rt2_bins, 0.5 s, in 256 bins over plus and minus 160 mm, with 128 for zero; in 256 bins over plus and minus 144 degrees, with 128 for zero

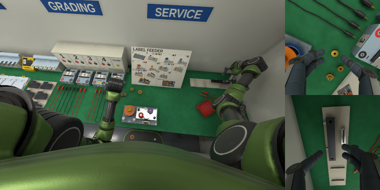R 638 -608 82, -1 1 -100, -100 -6 1, 45, tips 0 -32 145, 12 30 147, -12 31 147. L 423 199 85, 0 0 -100, 93 37 0, 38, tips 0 28 145, 12 -27 147, -12 -27 147. Base. Camera 94 4 785, 42 4 -91, 10 -100 0

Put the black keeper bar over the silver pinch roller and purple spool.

0 130 123 110 128 128 127 164 128 128 128 128 128 128 128 128 128 128 128 128 128 128 128 177 128 128 128 128 128 128 128 128 128 128 128 128
